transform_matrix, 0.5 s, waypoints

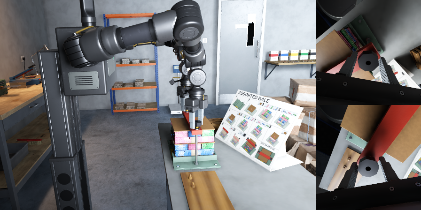R 501 -153 202, 0 0 -100, 71 70 0, 50. L 497 102 203, 0 0 -100, 71 70 0, 50. Base. Camera 308 -1192 583, 3 96 -27, 100 -4 -3
right matrix: -0.705 0.710 0.003 0.501 0.710 0.705 -0.002 -0.153 -0.003 0.001 -1.000 0.202; gripper: 0.050
left matrix: -0.701 0.713 0.004 0.497 0.713 0.701 0.000 0.102 -0.003 0.003 -1.000 0.203; gripper: 0.050
base: 0.000 0.000 0.000

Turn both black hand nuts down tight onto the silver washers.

right matrix: -0.895 0.446 0.003 0.501 0.446 0.895 -0.001 -0.153 -0.003 0.001 -1.000 0.201
left matrix: -0.895 0.446 0.002 0.496 0.446 0.895 0.000 0.103 -0.002 0.001 -1.000 0.202
